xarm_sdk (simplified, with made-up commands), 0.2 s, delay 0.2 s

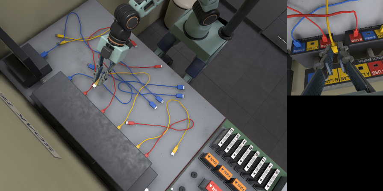R 663 -74 958, 59 8 -80, -14 99 0, 13. Base. Camera 851 229 1786, -31 -15 -94, -69 71 12
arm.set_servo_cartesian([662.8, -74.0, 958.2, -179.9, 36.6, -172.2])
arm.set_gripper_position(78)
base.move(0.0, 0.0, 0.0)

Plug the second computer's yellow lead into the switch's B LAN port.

arm.set_servo_cartesian([700.5, -97.7, 995.2, -179.5, 37.8, -179.2])
arm.set_gripper_position(0)
base.move(-0.1, 0.1, 0.0)
